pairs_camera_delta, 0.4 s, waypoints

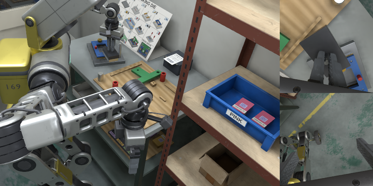R -28 164 839, -10 76 64, 16 65 -74, 110. L -150 -232 1558, -9 76 65, -94 -29 20, 9. Base. Camera 985, 10 -76 -65

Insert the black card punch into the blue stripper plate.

R: position x=+0 y=+1 z=+0 | L: position x=-53 y=-90 z=+104 rotation rx=-0.1 ry=+4.6 rz=+3.9 grip=-9 | base forward=+0 left=+0 turn_left=+0.0
